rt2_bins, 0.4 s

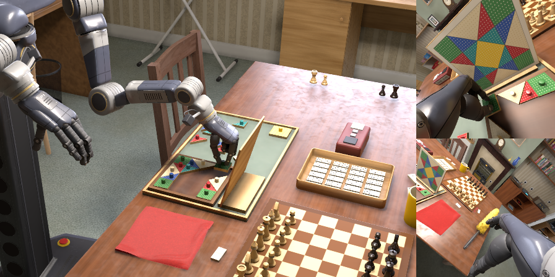R 325 -449 361, 0 0 -100, 100 0 0, 96, tips 15 -12 123, 21 106 124, 4 106 125, -13 107 122, -28 104 102. L 564 65 61, 0 0 -100, -100 1 0, 1, tips 15 -34 125, 16 -57 127, 7 -44 66, -10 -41 59, -22 -41 54. Base. Camera 873 -1413 1024, -20 84 -51, 97 25 2

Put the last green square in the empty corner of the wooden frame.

0 128 128 128 128 128 128 0 128 128 128 128 128 128 128 128 128 128 128 128 128 128 128 128 128 123 128 128 128 255 128 129 128 128 128 128 128 128 129 128 128 128 129 128 129 128 128 128
